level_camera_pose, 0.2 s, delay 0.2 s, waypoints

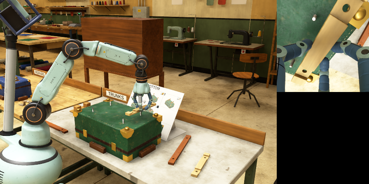R 13 540 1389, 0 100 0, 74 0 -67, 32, tips 0 -28 147, 19 13 144, -16 13 144. Base. Camera 774, 0 31 95, 100 1 0
R503635597500600500574500433032t500500500i500500500m500500500 B500500500

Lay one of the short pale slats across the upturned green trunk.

R502635597499600500574500433017t500510497i497495498m504493497
